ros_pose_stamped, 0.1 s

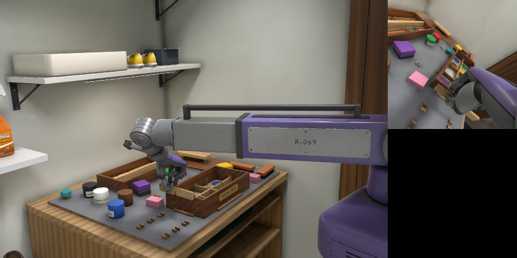R 651 184 112, 0 1 -100, 22 -97 -1, 1, tips 14 39 122, 23 56 121, 5 55 123, -8 28 65, -16 31 57. Base. Camera -205 810 535, 74 -63 -22, -66 -75 -3
pose: {position: {x: 0.6514, y: 0.1839, z: 0.1121}, orientation: {x: -0.994, y: -0.113, z: 0.000, w: 0.003}}
gripper: {position: 0.0009}
thumb: {thumb_x: 0.0145, thumb_y: 0.0394, thumb_z: 0.1219}
index: {index_x: 0.0231, index_y: 0.0558, index_z: 0.1212}
middle: {middle_x: 0.0055, middle_y: 0.0549, middle_z: 0.1231}
ring: {ring_x: -0.0077, ring_y: 0.0277, ring_z: 0.0652}
little: {little_x: -0.0165, little_y: 0.0310, little_z: 0.0569}
base: {forward: 0.0000, left: 0.0000, turn_left: 0.000}

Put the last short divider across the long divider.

pose: {position: {x: 0.6626, y: 0.1348, z: 0.1272}, orientation: {x: -0.994, y: -0.112, z: -0.001, w: 0.000}}
gripper: {position: 0.0000}
thumb: {thumb_x: 0.0165, thumb_y: 0.0575, thumb_z: 0.1139}
index: {index_x: 0.0218, index_y: 0.0479, index_z: 0.1185}
middle: {middle_x: 0.0051, middle_y: 0.0444, middle_z: 0.1177}
ring: {ring_x: -0.0078, ring_y: 0.0277, ring_z: 0.0637}
little: {little_x: -0.0158, little_y: 0.0313, little_z: 0.0571}
base: {forward: 0.0002, left: 0.0002, turn_left: 0.000}
